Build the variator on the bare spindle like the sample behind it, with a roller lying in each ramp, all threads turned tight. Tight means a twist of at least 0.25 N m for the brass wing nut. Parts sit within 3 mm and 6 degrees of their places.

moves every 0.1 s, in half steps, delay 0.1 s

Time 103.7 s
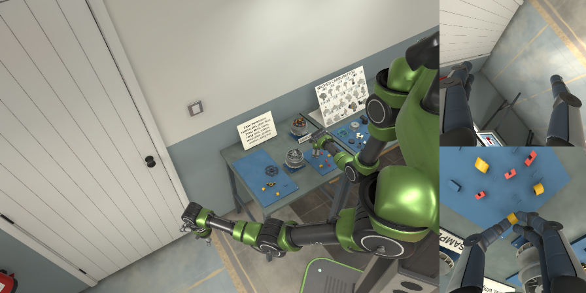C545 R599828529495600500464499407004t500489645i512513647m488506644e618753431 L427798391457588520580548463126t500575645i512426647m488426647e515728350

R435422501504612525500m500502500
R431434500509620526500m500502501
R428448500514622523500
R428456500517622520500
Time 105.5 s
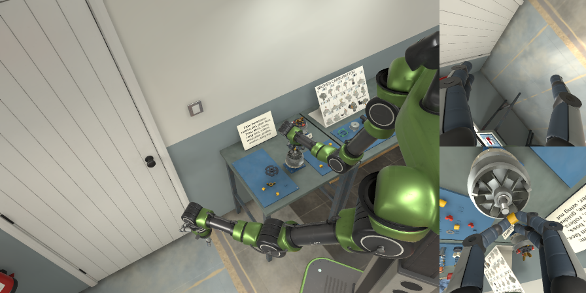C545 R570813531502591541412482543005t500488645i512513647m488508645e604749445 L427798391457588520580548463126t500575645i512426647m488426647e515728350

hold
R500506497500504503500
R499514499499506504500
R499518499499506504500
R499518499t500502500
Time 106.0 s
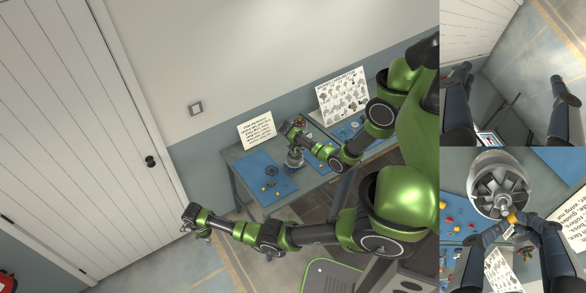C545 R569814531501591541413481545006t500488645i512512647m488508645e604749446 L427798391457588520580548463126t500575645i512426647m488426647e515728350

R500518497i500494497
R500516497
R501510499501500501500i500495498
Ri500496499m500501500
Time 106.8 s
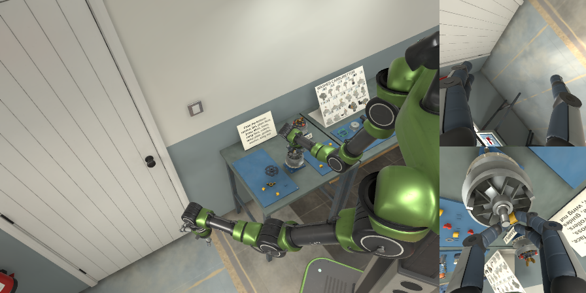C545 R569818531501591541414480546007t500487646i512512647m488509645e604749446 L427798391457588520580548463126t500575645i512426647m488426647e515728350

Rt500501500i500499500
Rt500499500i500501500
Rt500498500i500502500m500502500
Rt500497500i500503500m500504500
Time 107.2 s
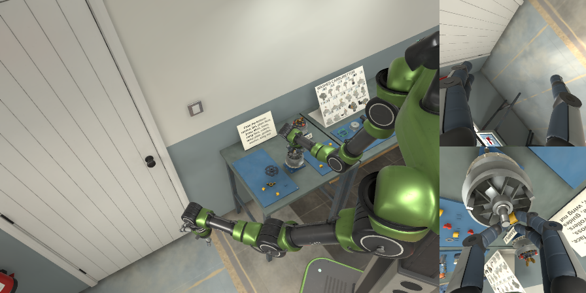C545 R569818531501591541414480546008t500486646i512513647m488509645e604749446 L427798391457588520580548463126t500575645i512426647m488426647e515728350

Rm500503500
Rt500498500m500503500
Rm500502501
R501496499m500502501
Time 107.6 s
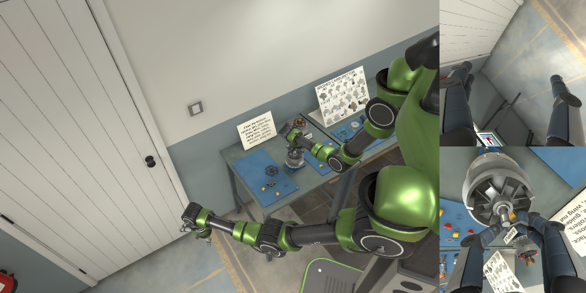C545 R569818531501591541414480546014t500483646i512516647m488513645e604749446 L427798391457588520580548463126t500575645i512426647m488426647e515728350

R501484499m500502501
R503468500
R510456501497496500500
R522452506497488500500m500501500
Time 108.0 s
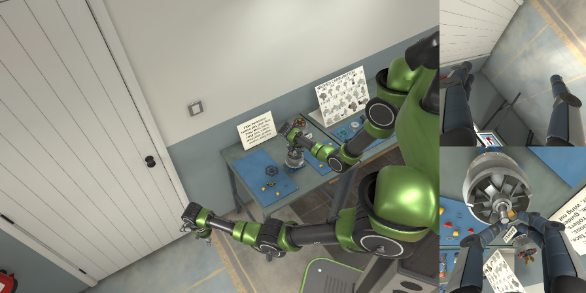C545 R569815531501591541414480546015t500483646i512516647m488514646e604749446 L427798391457588520580548463126t500575645i512426647m488426647e515728350

R545462516493474499500
R571478529489460498500
R594498539484446497500
R609512543481438494500
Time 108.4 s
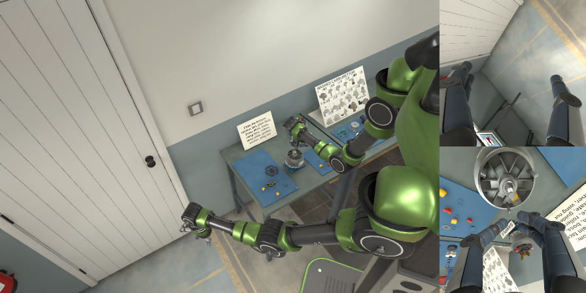C545 R578809534494593535407482531015t500483646i512516647m488515646e609750445 L427798391457588520580548463126t500575645i512426647m488426647e515728350

R615522546481434491500
R616528547482432490500
R615534546484432488500
R613538545485434487500
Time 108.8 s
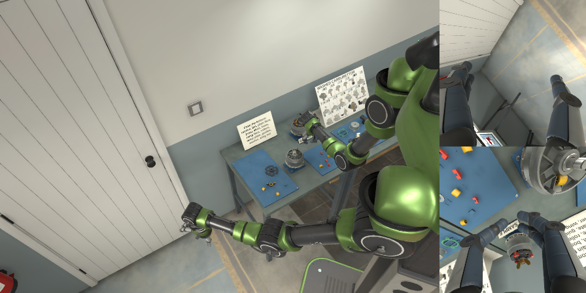C545 R598813543487597519401488493015t500483646i512516647m488515646e614749449 L427798391457588520580548463126t500575645i512426647m488426647e515728350

R610540545486436485500
R607542545488436484500
R602546542491440484500
R594546539493444483500
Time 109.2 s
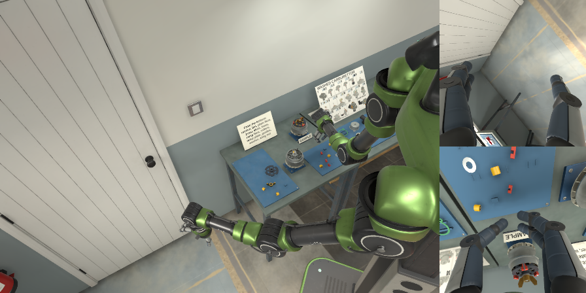C545 R618821551491599505411494455015t500483646i512516647m488515646e618747456 L427798391457588520580548463126t500575645i512426647m488426647e515728350

R577544531495454485500
R561538522498464487500
R539530513500476492500
R523522507501486496500
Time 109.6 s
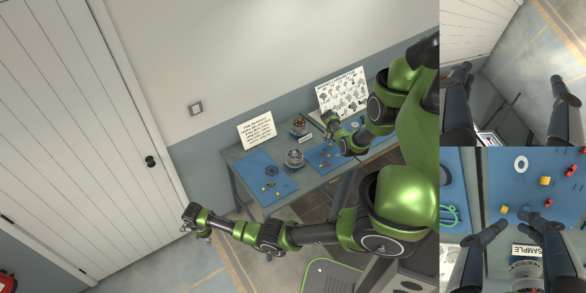C545 R631829556498600500426499432015t500483646i512516647m488515646e621744463 L427798392457588520580548463126t500575645i512426647m488426647e515728350

R510514501
hold
hold
R499496499500500500500
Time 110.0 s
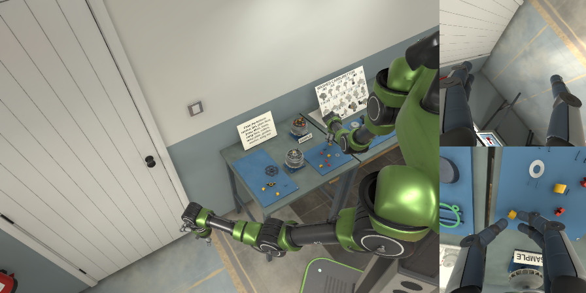C545 R633832557500600500429500429015t500483646i512516647m488515646e621744464 L427798391457588520580548463126t500575645i512426647m488426647e515728350

hold
hold
hold
R503506497500514500500t500498500i500502500m500503500
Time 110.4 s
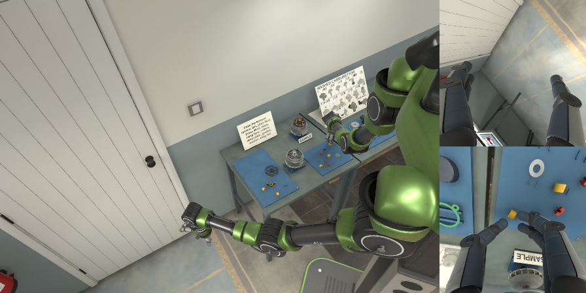C545 R633832557500600500429500429015t500483646i512516647m488515646e621744464 L427798391457588520580548463126t500575645i512426647m488426647e515728350

R504516496500528500500
R504528496500534500500
R504536496500530500500
R503536497
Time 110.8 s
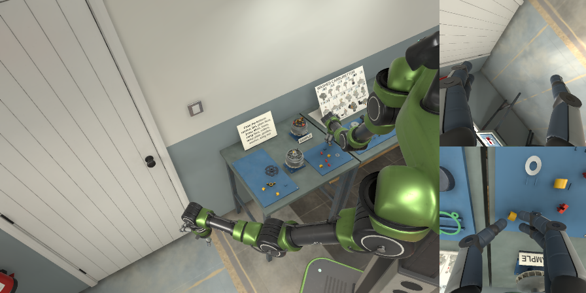C545 R634835557500600500419500441019t500481646i512518647m488518646e620741470 L427798391457588520580548463126t500575645i512426647m488426647e515728350

R503530497500508500500
R501518496
hold
hold
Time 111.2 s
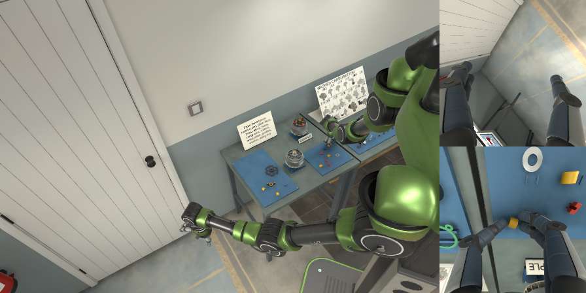C545 R634841557500600500416500446020t500481646i512518647m488518646e620738475 L427798392457588520580548463126t500575645i512426647m488426647e515728350

hold
hold
hold
Rt500505500i500494500m500495500
hold
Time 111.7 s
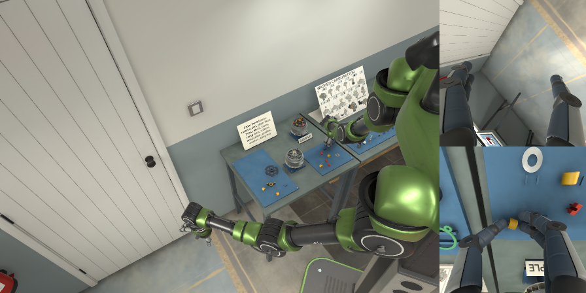C545 R634841557500600500416500446018t500482646i512517647m488518646e620738475 L427798391457588520580548463126t500575645i512426647m488426647e515728350

Rt500505500
Rt500502499i500498499m500499500
Rt500505498i500496498m500497499
Rt500508497i500493497m500494498
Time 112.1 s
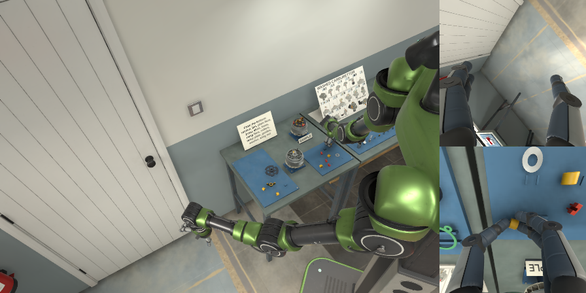C545 R634841557500600500416500446009t500487645i512512646m488514647e620738475 L427798391457588520580548463126t500575645i512426647m488426647e515728350

R501488499t500508497m500493498
R500474497
R488458492499512499500t500505498m500492497
R469448483496528499500t500504499
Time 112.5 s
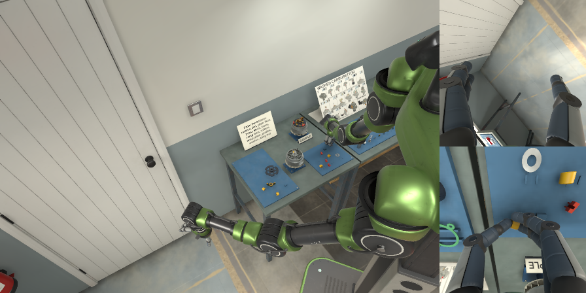C545 R633837557500600500415500447003t500490644i512506644m488514647e620740472 L427798392457588520580548463126t500575645i512426647m488426647e515728350

R445440475492552500500t500503499m500492497
R422436465487572502500m500493497
R406434459483588504500t500503499i500500501m500494498
R397436456481596507500i500501501
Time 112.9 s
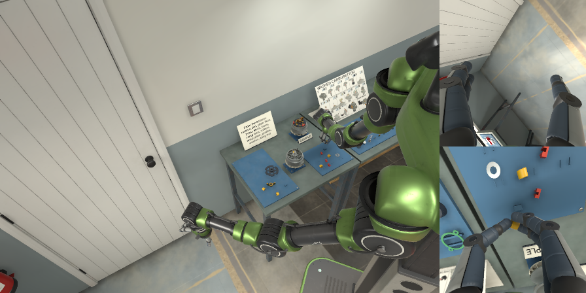C545 R621827551498600494401497484003t500489644i512506644m488514646e615739472 L427798391457588520580548463126t500575645i512426647m488426647e515728350

R394438456481598510500t500502499
R398444455484596512500m500495498
R400452465491590516500i500501500
R404462481501582520500
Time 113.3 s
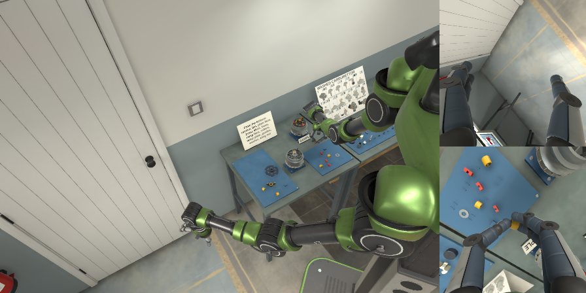C545 R602817544485598490410491542004t500489644i512507645m488514646e610737475 L427798392457588520580548463126t500575645i512426647m488426647e515728350

R399468499511582526500
R391470508517590532500
R387468498513598536500t500503499i500499500m500494498
R390466477505602537500
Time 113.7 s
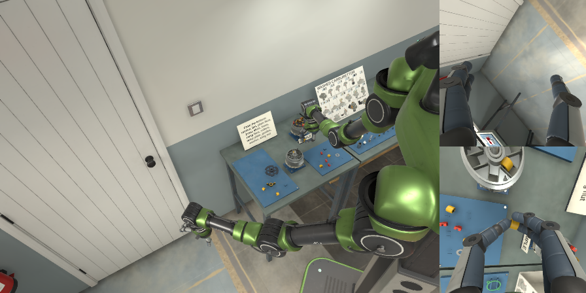C545 R582812545469594512447473581005t500489644i512507645m488514646e610740470 L427798391457588520580548463126t500575645i512426647m488426647e515728350

R404470449493594532500t500504499
R421480427483582525500
R440494417478564518500t500503499
R457510422479546511500m500495498
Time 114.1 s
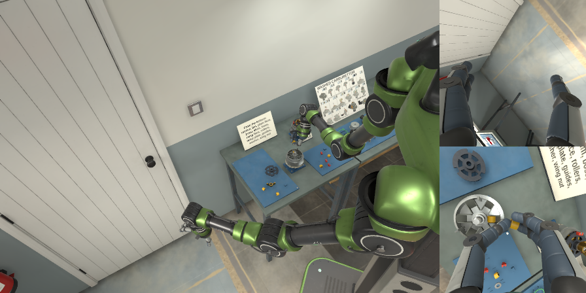C545 R567808535464590523499475597004t500489645i512506645m488514646e611747456 L427798391457588520580548463126t500575645i512426647m488426647e515728350

R471520439485528505500t500502499i500501500
R484526464490516502500m500496499
R492520485496508502500t500502500
R498512493m500495499
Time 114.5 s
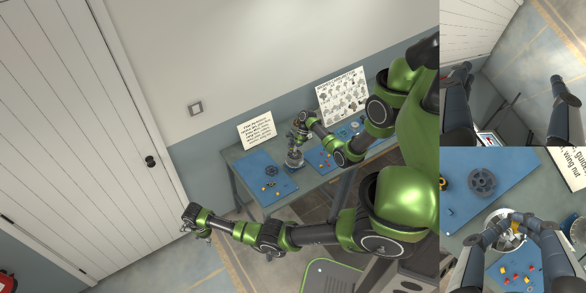C545 R563812527466591522513482597005t500488645i512507645m488514647e611749451 L427798391457588520580548463126t500575645i512426647m488426647e515728350

Rt500503499m500495498
hold
Rt500502499
R501498499i500501501m500496499
hold
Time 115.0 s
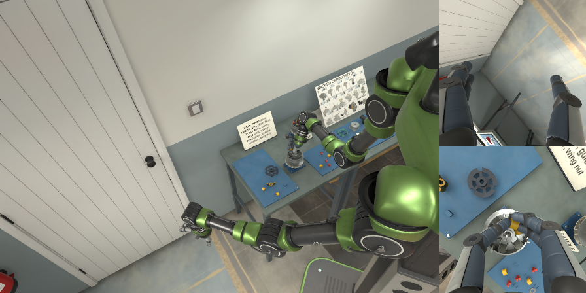C545 R562813527466591522513482597005t500488645i512507645m488513646e611749450 L427798391457588520580548463126t500575645i512426647m488426647e515728350

hold
R501506499499498501500
R503512497
R503518497499498501500t500501500
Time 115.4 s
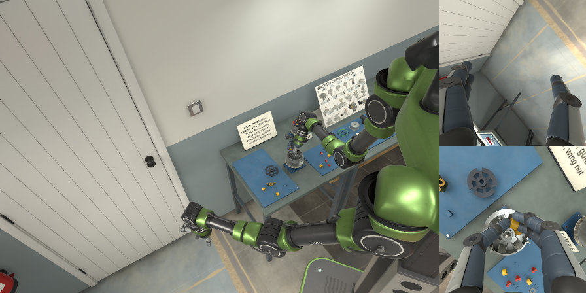C545 R562813527465591521513482598006t500488645i512508646m488514647e611749451 L427798391457588520580548463126t500575645i512426647m488426647e515728350

R500518497m500497499
R500516497500498500500
R500514497i500501500
Rm500498499
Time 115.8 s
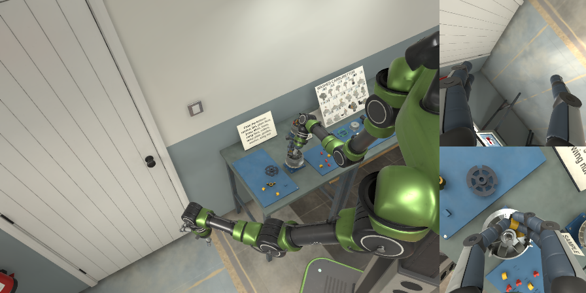C545 R562817527464591520512483598006t500487646i512508646m488513647e611748452 L427798391457588520580548463126t500575645i512426647m488426647e515728350

R501502499
hold
hold
Rt500501500m500499500
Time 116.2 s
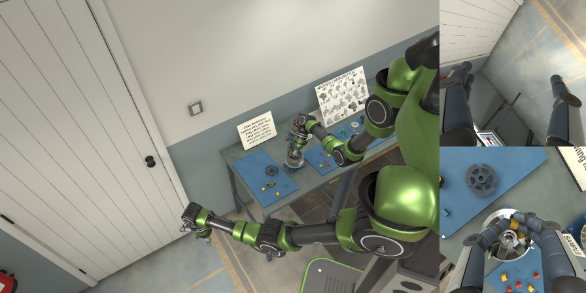C545 R562818527465591520512483598007t500488646i512509646m488514647e611748452 L427798391457588520580548463126t500575645i512426647m488426647e515728350

Rt500499500m500499500
Rt500498500i500502500m500502500
Rt500497500i500503500m500503500
Rt500497500i500504500
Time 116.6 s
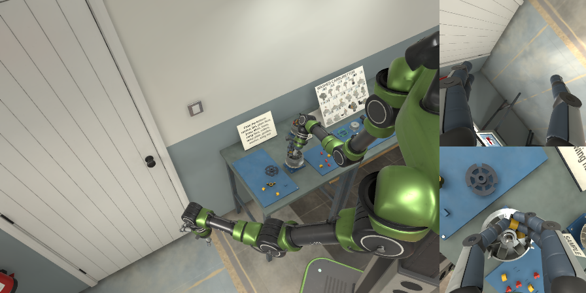C545 R562818527465591520512483598010t500486646i512510646m488515647e611748452 L427798391457588520580548463126t500575645i512426647m488426647e515728350

Ri500504500
Ri500504500m500499500
Rm500499500
R501490499
R501474499
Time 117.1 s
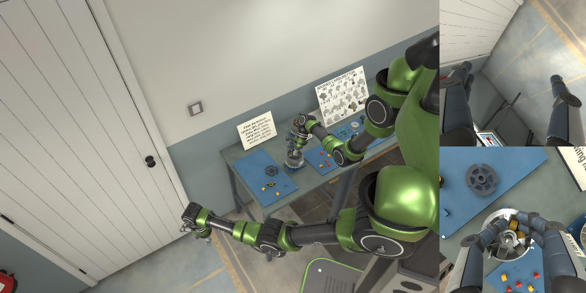C545 R562818527465591520512483598015t500484646i512515646m488516647e611748452 L427798391457588520580548463126t500575645i512426647m488426647e515728350

R500458492499504499500
R493450481497512497500
R481458459495530493500
R468476431492550491500
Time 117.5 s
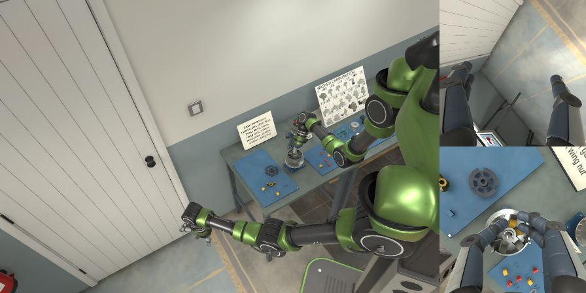C545 R562811525467592521516484597015t500484646i512515646m488516647e612749448 L427798391457588520580548463126t500575645i512426647m488426647e515728350

R455496406488570487500
R447514388482582487500
R444526380480588490500
R444534380478590491500
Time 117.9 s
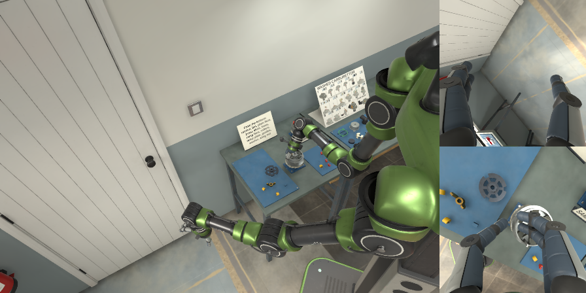C545 R554811509485596524555488583015t500484646i512515646m488516647e614753433 L427798391457588520580548463126t500575645i512426647m488426647e515728350

R445540384476590494500
R447546385476590497500
R448550390476586500500
R452552395478580504500
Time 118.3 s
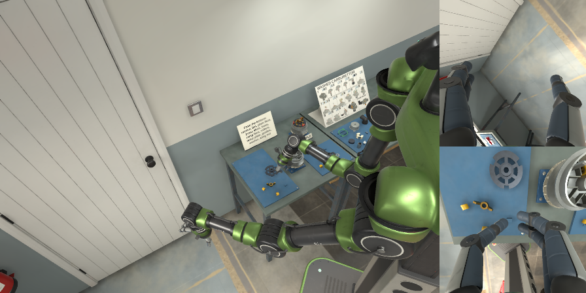C545 R544818488500599514590494542015t500484646i512515646m488516647e619754424 L427798391457588520580548463126t500575645i512426647m488426647e515728350

R459552407482570505500
R467548425486558506500
R477542445489542506500
R487532467493526505500
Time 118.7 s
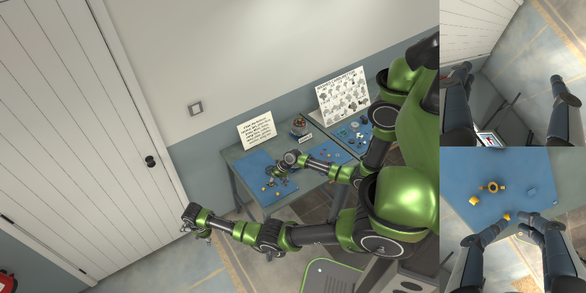C545 R536828472502600503600498502015t500484646i512515646m488516647e622754421 L427798391457588520580548463126t500575645i512426647m488426647e515728350

R495522482
R498510493499506501500
R500502497499502501500
hold
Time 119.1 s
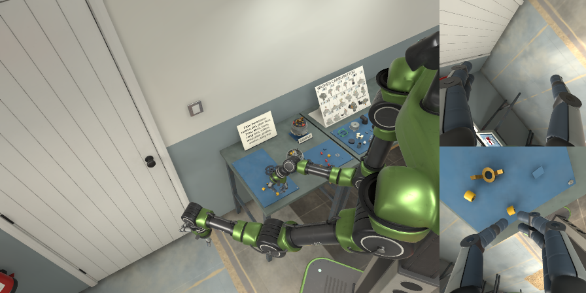C545 R535832469500600500600500494015t500484646i512515646m488516647e622754421 L427798391457588520580548463126t500575645i512426647m488426647e515728350

hold
hold
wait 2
R500512500500506500500t500497500i500503501m500502500
R500524500500512500500
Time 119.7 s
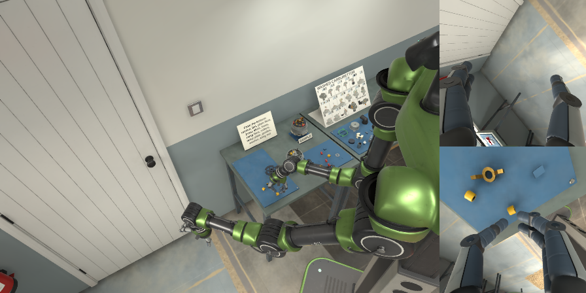C545 R535832469500600500600500493015t500483646i512515646m488516647e622754421 L427798391457588520580548463126t500575645i512426647m488426647e515728350

R499534499500512500500
R499536499500510500500i500501500
R500534500
R503528500
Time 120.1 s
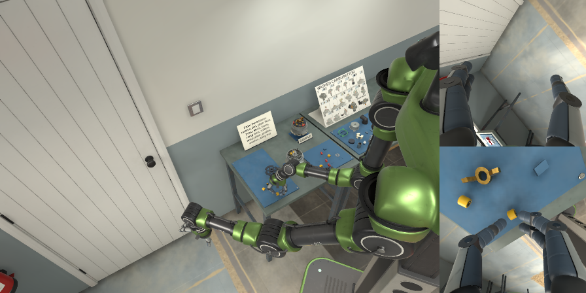C545 R534838469500600500599500486020t500481646i512518647m488518647e620754422 L427798391457588520580548463126t500575645i512426647m488426647e515728350

R503516500
hold
R501500499
R501500499
hold
Rt500505500i500495500m500495500
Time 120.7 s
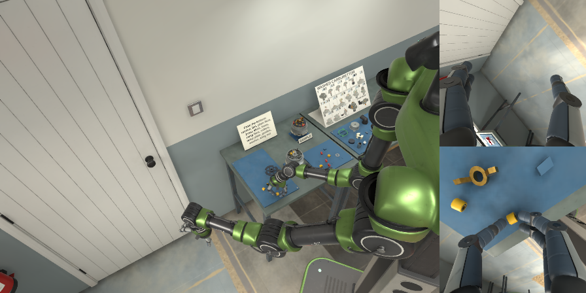C545 R534841469500600500599500486020t500481646i512518647m488518647e620754423 L427798391457588520580548463126t500575645i512426647m488426647e515728350

Rt500506500m500494500
Ri500495500
Rt500503499i500498499m500497499
R501496499t500506497i500495498m500495498
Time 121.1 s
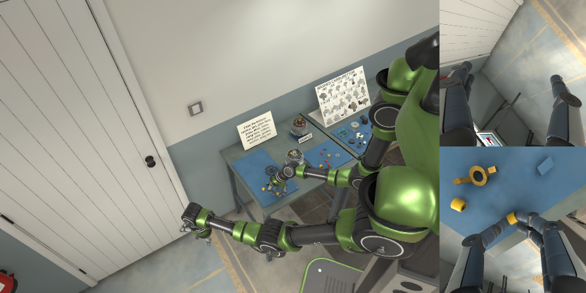C545 R534841469500600500599500486010t500486646i512513647m488512647e620754423 L427798391457588520580548463126t500575645i512426647m488426647e515728350

R501484499t500508497i500493498m500494498
R504468501i500493498
R514450515499494499500t500506498i500492498m500496499
R526438531496488499500i500491497
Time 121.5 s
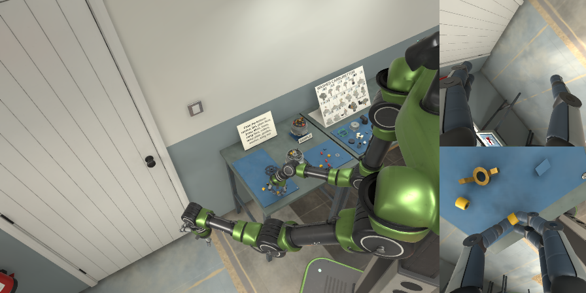C545 R535836470500600499599500487004t500489644i512514647m488507645e621754422 L427798391457588520580548463126t500575645i512426647m488426647e515728350

R541432553493478496500t500503499i500493498m500499500
R555434571490472496500i500494498m500501501
R564438584488466495500t500501500m500502501
R570444589488464492500i500495498
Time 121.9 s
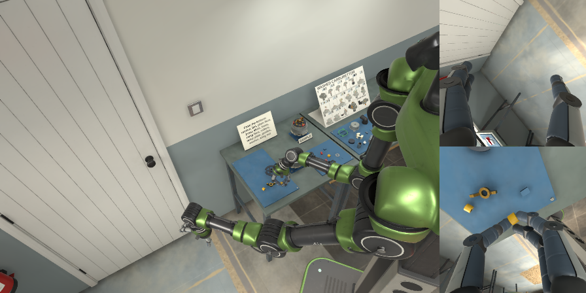C545 R544824481503600494600498503004t500489645i512514647m488507645e619754424 L427798391457588520580548463126t500575645i512426647m488426647e515728350

R573450592487462491500t500501500m500502500
R575454593488462489500t500501500i500496498m500502500
R575458593488462489500t500501500i500497499m500502501
R576462595489462488500t500501500
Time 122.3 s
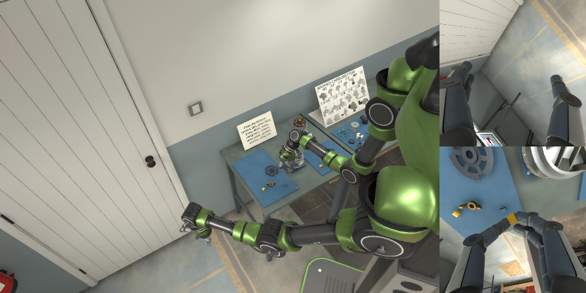C545 R557816498510599488596494527006t500487646i512513647m488509646e613752435 L427798391457588520580548463126t500575645i512426647m488426647e515728350

R573468592489464488500
R570474589491464486500m500501500
R560482577492470488500t500501499
R549492562495474490500
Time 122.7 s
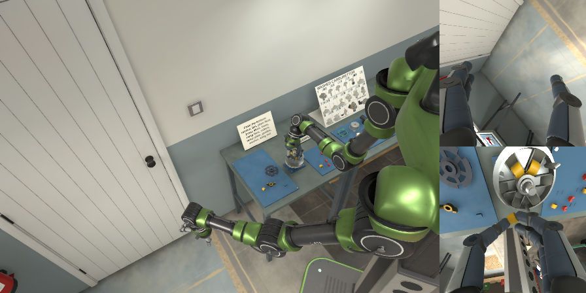C545 R569811514520597486587489547007t500487646i512513647m488510646e608748451 L427798391457588520580548463126t500575645i512426647m488426647e515728350

R533502541497482495500i500498499
R521506521498490496500i500497499
R512506508t500503499i500495498m500498499
R504502501t500504499
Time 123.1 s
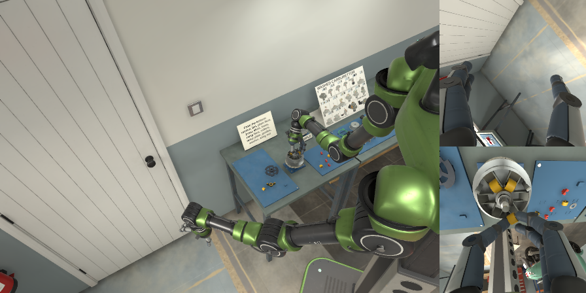C545 R574812520523596486583488554007t500487645i512513647m488510646e607746457 L427798391457588520580548463126t500575645i512426647m488426647e515728350

Rt500505498m500497499
Ri500495498
Rt500504499m500499500
Rt500503499
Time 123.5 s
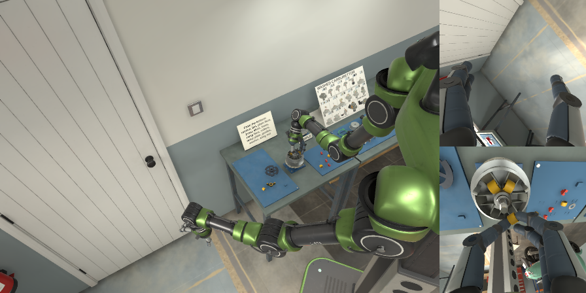C545 R574813520524596486583488554005t500488645i512513647m488507645e607746458 L427798391457588520580548463126t500575645i512426647m488426647e515728350

hold
Ri500495499
Rt500502499m500501500
hold
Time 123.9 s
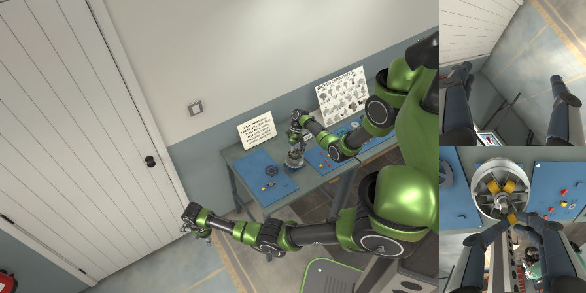C545 R574813520524596486583488554005t500488645i512513647m488508645e607746457 L427798391457588520580548463126t500575645i512426647m488426647e515728350

Ri500495498
Rt500501500
R501506499t500502500
R500514497501502499500
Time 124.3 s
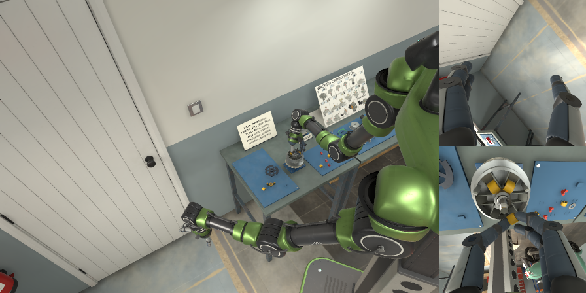C545 R574813520524596486583488554006t500487645i512512647m488509645e607746458 L427798391457588520580548463126t500575645i512426647m488426647e515728350

R500518497501504499500t500503499
R500518497
R501516499i500497499
R501514499t500502499m500501500
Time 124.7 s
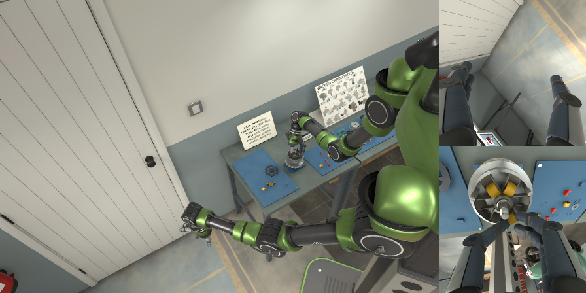C545 R574817520524596486584487553006t500487645i512513647m488509645e607745458 L427798391457588520580548463126t500575645i512426647m488426647e515728350

hold
hold
Ri500496498
Rt500503499i500495498m500499500
